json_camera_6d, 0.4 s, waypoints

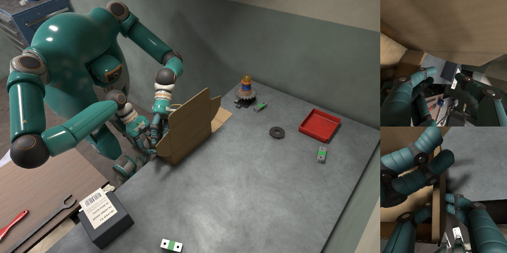R -133 85 950, 52 75 41, -67 66 -35, 7, tips 0 -15 145, 12 9 146, -12 10 146. L -112 55 846, -11 98 -17, -18 -19 -97, 38, tips 0 31 146, 12 -21 146, -12 -27 147. Base. Camera 1614, -10 -68 -72
{"right": {"position": [-0.133, 0.085, 0.950], "rotation": [0.531, 0.089, -0.842, -0.667, 0.657, -0.351], "gripper": 0.007, "thumb": [0.000, -0.015, 0.145], "index": [0.012, 0.009, 0.146], "middle": [-0.012, 0.010, 0.146]}, "left": {"position": [-0.112, 0.055, 0.846], "rotation": [0.977, 0.073, -0.198, -0.182, -0.187, -0.965], "gripper": 0.038, "thumb": [0.000, 0.031, 0.146], "index": [0.012, -0.021, 0.146], "middle": [-0.012, -0.027, 0.147]}, "base": [0.000, 0.000, 0.000]}

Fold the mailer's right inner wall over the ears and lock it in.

{"right": {"position": [-0.133, 0.085, 0.950], "rotation": [0.531, 0.090, -0.842, -0.667, 0.658, -0.351], "gripper": 0.000, "thumb": [0.000, -0.012, 0.144], "index": [0.012, 0.008, 0.146], "middle": [-0.012, 0.009, 0.145]}, "left": {"position": [-0.113, 0.062, 0.851], "rotation": [0.978, 0.073, -0.197, -0.181, -0.187, -0.965], "gripper": 0.022, "thumb": [0.000, 0.023, 0.146], "index": [0.012, -0.013, 0.147], "middle": [-0.012, -0.019, 0.147]}, "base": [0.000, 0.000, 0.000]}
